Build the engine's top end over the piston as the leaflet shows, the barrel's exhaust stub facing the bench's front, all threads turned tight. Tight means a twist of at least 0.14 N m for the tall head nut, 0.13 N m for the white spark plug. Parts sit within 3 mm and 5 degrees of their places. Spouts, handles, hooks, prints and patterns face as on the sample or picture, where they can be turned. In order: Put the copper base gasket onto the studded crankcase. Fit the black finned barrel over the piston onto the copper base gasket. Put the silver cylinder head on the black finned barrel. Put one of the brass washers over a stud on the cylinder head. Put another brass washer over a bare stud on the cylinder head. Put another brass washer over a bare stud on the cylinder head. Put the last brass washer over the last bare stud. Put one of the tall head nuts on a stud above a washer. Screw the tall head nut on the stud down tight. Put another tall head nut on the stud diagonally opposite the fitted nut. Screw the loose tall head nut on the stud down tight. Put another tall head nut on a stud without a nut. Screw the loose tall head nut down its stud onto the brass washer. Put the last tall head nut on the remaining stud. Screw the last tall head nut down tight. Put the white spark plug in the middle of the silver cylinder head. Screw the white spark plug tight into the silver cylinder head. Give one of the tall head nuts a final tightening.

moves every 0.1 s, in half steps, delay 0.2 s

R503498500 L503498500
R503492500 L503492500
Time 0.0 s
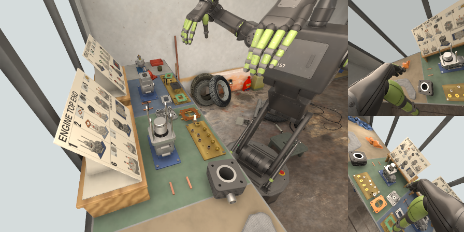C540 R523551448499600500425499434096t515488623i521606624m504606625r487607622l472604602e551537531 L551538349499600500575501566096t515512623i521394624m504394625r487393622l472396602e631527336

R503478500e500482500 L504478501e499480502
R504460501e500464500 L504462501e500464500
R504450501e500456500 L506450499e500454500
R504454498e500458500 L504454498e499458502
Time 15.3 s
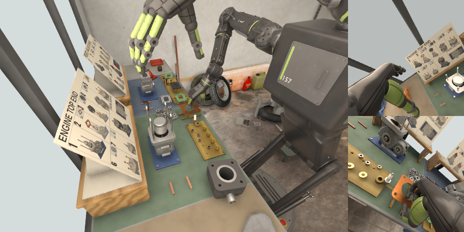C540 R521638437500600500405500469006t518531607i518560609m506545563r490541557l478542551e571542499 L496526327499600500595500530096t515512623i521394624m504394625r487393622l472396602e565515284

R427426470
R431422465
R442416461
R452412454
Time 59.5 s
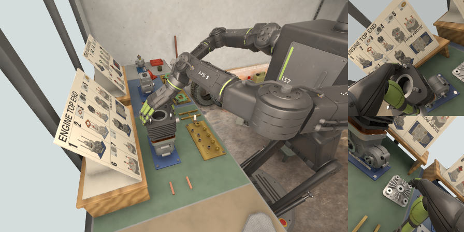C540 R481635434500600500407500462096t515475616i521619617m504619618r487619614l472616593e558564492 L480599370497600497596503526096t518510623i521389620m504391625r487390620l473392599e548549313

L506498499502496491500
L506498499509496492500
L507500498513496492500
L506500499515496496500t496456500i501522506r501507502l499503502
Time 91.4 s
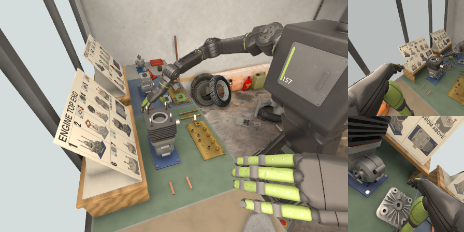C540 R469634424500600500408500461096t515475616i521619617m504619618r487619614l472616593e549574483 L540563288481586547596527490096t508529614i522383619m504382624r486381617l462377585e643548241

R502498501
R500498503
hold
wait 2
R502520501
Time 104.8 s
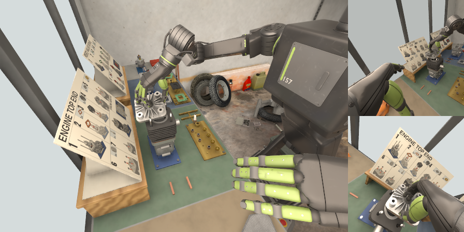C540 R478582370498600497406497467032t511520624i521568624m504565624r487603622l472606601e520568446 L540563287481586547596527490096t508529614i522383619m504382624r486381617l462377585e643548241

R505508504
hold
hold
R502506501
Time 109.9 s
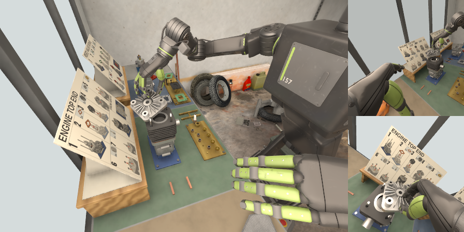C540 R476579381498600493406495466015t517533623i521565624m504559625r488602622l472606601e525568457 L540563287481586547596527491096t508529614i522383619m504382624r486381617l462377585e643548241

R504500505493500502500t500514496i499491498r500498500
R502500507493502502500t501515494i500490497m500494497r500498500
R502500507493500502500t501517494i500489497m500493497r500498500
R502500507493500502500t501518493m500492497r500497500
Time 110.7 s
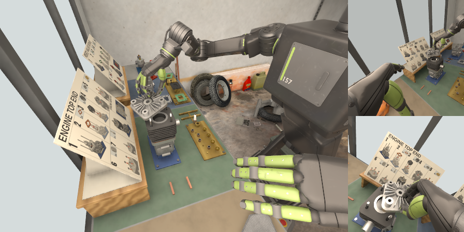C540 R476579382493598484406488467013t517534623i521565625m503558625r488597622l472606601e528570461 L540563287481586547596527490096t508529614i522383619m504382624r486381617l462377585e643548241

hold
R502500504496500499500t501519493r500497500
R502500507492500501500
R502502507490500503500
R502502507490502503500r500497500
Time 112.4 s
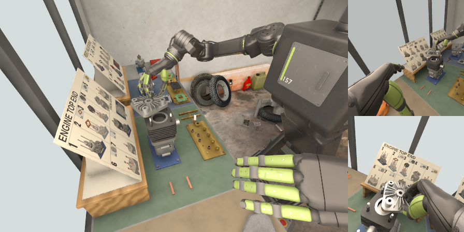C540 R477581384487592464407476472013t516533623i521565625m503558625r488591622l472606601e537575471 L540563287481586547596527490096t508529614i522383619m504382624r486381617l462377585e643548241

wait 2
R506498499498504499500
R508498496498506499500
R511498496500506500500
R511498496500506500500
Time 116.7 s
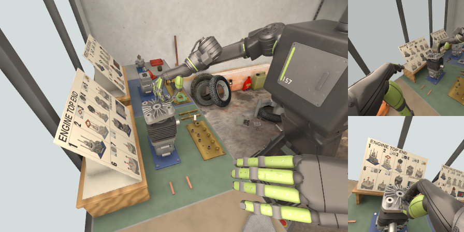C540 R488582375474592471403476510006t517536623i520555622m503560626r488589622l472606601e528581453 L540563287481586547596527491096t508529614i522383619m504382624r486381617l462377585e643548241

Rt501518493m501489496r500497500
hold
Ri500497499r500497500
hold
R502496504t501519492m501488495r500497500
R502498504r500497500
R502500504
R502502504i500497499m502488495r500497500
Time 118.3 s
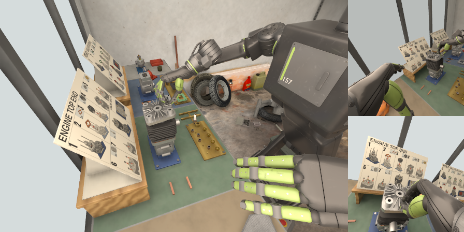C540 R488584375474592471403476510005t517535623i520553621m504559627r488580621l472606601e529582454 L540563287481586547596527491096t508529614i522383619m504382624r486381617l462377585e643548241

hold
hold
hold
R503498502499500502500
R503502502498500503500
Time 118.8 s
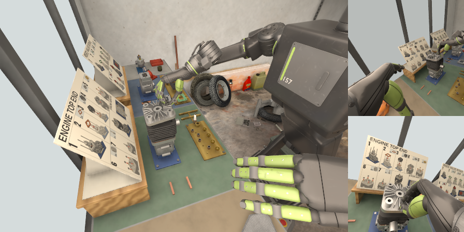C540 R488585375474592471403476510005t517535623i520553621m504558627r488580621l472606601e529582454 L540563287481586547596527490096t508529614i522383619m504382624r486381617l462377585e643548241

R503506502496500505500
R505506504495500506500
R503506502496500505500
R503504502
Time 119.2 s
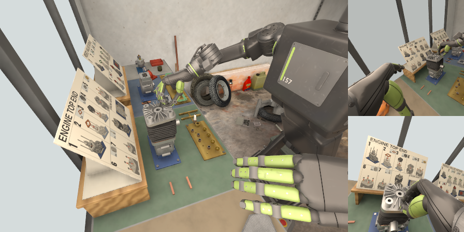C540 R489587375471591470404473510005t517535623i520552621m504558627r488580621l472606601e530583455 L540563287481586547596527490096t508529614i522383619m504382624r486381617l462377585e643548241

R503504502e504500505
R502506501e502500504
R502506501e502502504
R502506501e503504502
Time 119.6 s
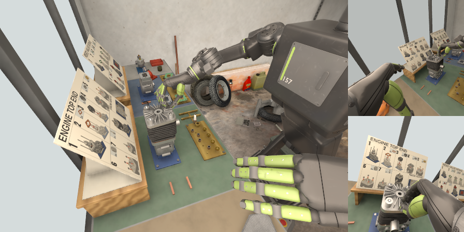C540 R489589375470590470405471511005t517535623i520552621m504559627r488580621l472606601e532585457 L540563287481586547596527491096t508529614i522383619m504382624r486381617l462377585e643548241

R502508501500500500500e503504502
R502510501e503504502
R503510502e505504504
R503510502e505504504
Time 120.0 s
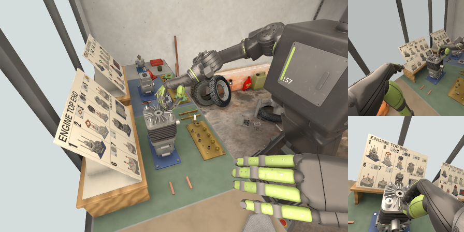C540 R489591375469590470405470511005t517535624i520552621m504558627r488580621l472606601e532585457 L540563287481586547596527490096t508529614i522383619m504382624r486381617l462377585e643548241

R500494503500500500500
R500494503500500497500
hold
hold
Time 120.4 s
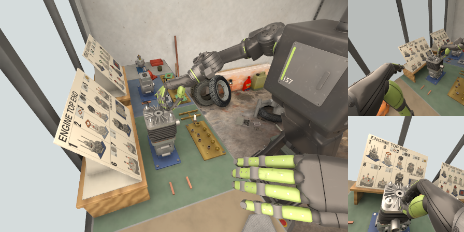C540 R489591375468590470405470511005t517535624i520552621m504558627r488580621l472606601e533586458 L540563287481586547596527491096t508529614i522383619m504382624r486381617l462377585e643548241

hold
hold
R503494502500500500500
hold
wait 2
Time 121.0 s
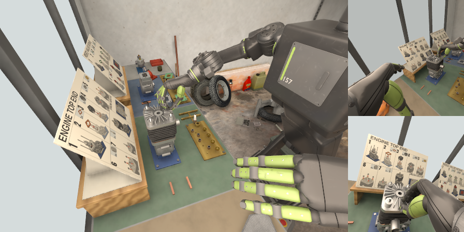C540 R489591375468590470405470511005t517535624i520552621m504558627r488580621l472606601e533585457 L540563287481586547596527490096t508529614i522383619m504382624r486381617l462377585e643548241

R500500503t501519492i500499500m500490495r500497500
R500502503498500499500t500509497m500496498r500499500
R502502501t500499500i500501500m500501500r500501500
Rt500498500i500503500m501503500r500503500l500503498
R502500501500500497500t500496500i500505501m501505500r500505500l500505497
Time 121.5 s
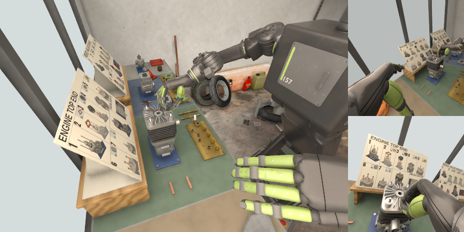C540 R489591375468590470405470511005t517534624i520552621m503558627r488580621l472606601e533586458 L540563287481586547596527490096t508529614i522383619m504382624r486381617l462377585e643548241

R502500501t500485501i500517503m501517500r500512500l500510492
Rt499470500i500527504m500525498r500526499l498516484
Rt499466500m500518499r500517500l498512488
Rt500464499i500514501m500517499l499505495
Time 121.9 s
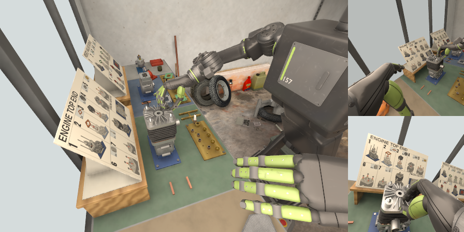C540 R488591375469590470405471511021t516531623i520564623m504569626r488587621l472613596e533586457 L540563287481586547596527491096t508529614i522383619m504382624r486381617l462377585e643548241

Rt500493500m500512500r500496500l500499501
Rt500507501m499511500r500492500l501496504
Rt500511501i500501500m500500501r500490500l501494505
Rt500507500m500496501r500491500l500494505
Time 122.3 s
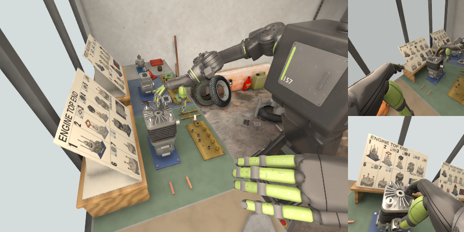C540 R489591375469590470405471511072t515498623i521583625m504587624r488602621l471619590e533586457 L540563287481586547596527491096t508529614i522383619m504382624r486381617l462377585e643548241

R503490502m500495501r499491500l500493505
R503482502m500495500r499493500l499494504
R500478500502496497500r500496500l499495504
R497480500506492495500l500496503
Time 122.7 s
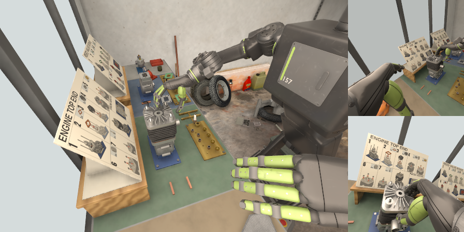C540 R489590375469590470405471511061t515509624i521584625m504586626r487588621l473607601e532585457 L540563287481586547596527490096t508529614i522383619m504382624r486381617l462377585e643548241

R494478501513486492500l500496502
R491476498517478490500l500494503
R490474497520476487500l500494503
R491474498521474486500l500494502
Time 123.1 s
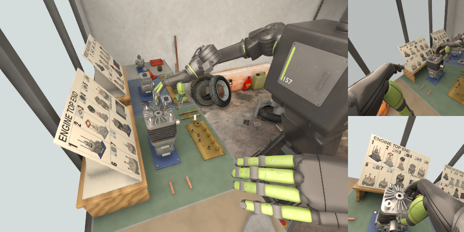C540 R488587375474593473403474504060t515509624i521584625m504584625r488585621l472600605e530582456 L540563287481586547596527491096t508529614i522383619m504382624r486381617l462377585e643548241

R491474498522474487500l500494502
R491476498522474487500l500494501
R491476498520476487500l500496501
R492478497517478488500
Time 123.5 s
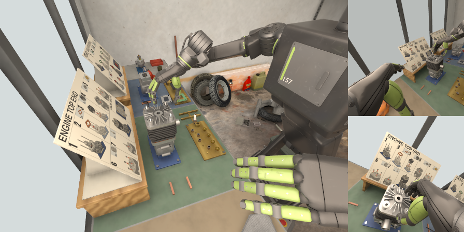C540 R486582374488598485403485482060t515509624i521584625m504584625r488585621l473591608e525575453 L540563287481586547596527490096t508529614i522383619m504382624r486381617l462377585e643548241

R494482498514484491500
R497486500512488494500
R499492502507492498500
R500496503
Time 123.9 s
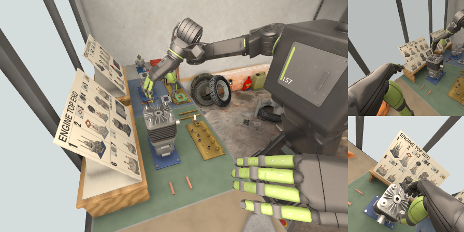C540 R485578373499600497406498465060t515509624i521584625m504584625r488585621l473587609e521569448 L540563287481586547596527490096t508529614i522383619m504382624r486381617l462377585e643548241

hold
hold
hold
hold
hold
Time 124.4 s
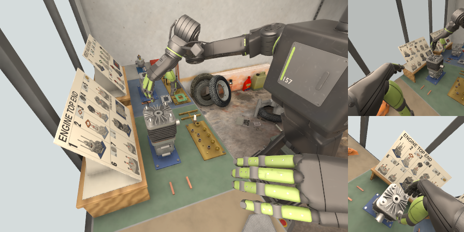C540 R484577374500600500408500462060t515509624i521584625m504584625r488585621l473587609e521567447 L540563287481586547596527491096t508529614i522383619m504382624r486381617l462377585e643548241

hold
R502500504
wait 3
Rt500499500i500503500m500498499
Rt500494501i499509501m500484493r500490499l500497500
Rt500486501i497516500m501470478r501469486l503477498
Rt500482499i495517498m501467462r502457461l506456481
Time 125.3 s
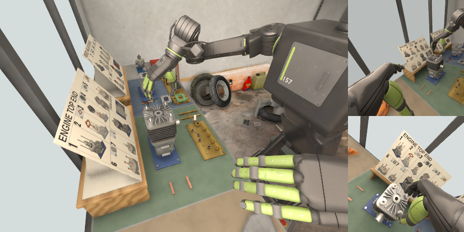C540 R484577374500600500408500462060t515508624i521586626m504582624r488585621l473587609e521568448 L540563287481586547596527490096t508529614i522383619m504382624r486381617l462377585e643548241

Rt500486498i496512498m501477463r502468454l506459460
Rm501491478r501488466l501479459
Rm501497492l502496474
Rm501499494r500500496l500502490
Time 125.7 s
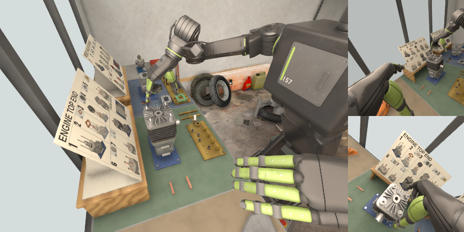C540 R484577374500600500408500462069t515491624i516604624m505546587r489541584l477542589e521568448 L540563287481586547596527490096t508529614i522383619m504382624r486381617l462377585e643548241

Rt500502501i500498501m500500495r500501495l500501494
Rt500511501i500488501
Rt500512501l501500498
Rt500512501i499488496
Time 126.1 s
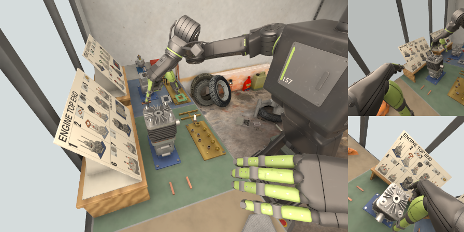C540 R484577374500600500408500462070t515488623i516604624m506543576r490540569l478539562e521568448 L540563287481586547596527490096t508529614i522383619m504382624r486381617l462377585e643548241

Ri499489487
Ri501487483
Rt500501497i502490487
Rt500505493i501490495
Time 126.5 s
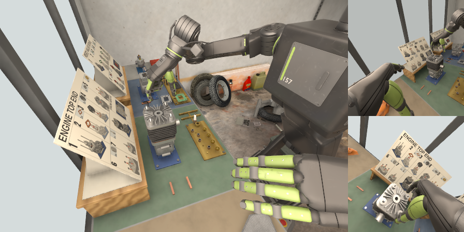C540 R484577374500600500408500462044t515504626i515583617m506544575r490540566l479539560e521568448 L540563287481586547596527490096t508529614i522383619m504382624r486381617l462377585e643548241

Rt500510486i501491499
Rt501511484i501495500
Rt501510488i501497500
Rt501509495i500499500
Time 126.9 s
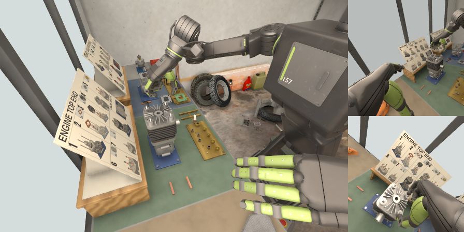C540 R484577374500600500408500462032t516510618i517571608m506544575r490540566l479539560e521568448 L540563287481586547596527490096t508529614i522383619m504382624r486381617l462377585e643548241

Rt501507499
Rt500501499i500496498m500500499r500500499l500500499
Rt500501500i500499500r501500500l500499500
Rt500501499i500498499l501500500
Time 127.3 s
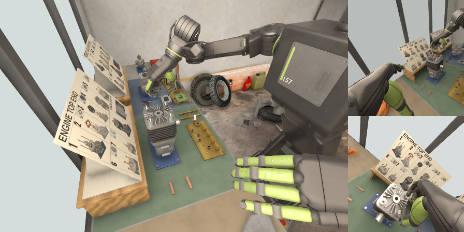C540 R484577374500600500408500462019t517522607i517569608m506544575r490540566l479539560e521568448 L540563287481586547596527490096t508529614i522383619m504382624r486381617l462377585e643548241

Rt501507498i501495498m500500498r500500498l500500498
Rt501502500i500501501m500500501r499500500l500500501
Rm500500501l500500501
Rt500499501i499504501
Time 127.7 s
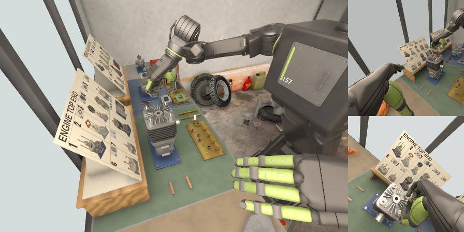C540 R484577374500600500408500462015t517525606i518565606m506544573r491540565l479539559e521568448 L540563287481586547596527490096t508529614i522383619m504382624r486381617l462377585e643548241

hold
hold
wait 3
R518498513500496500500
R541500526500488500500
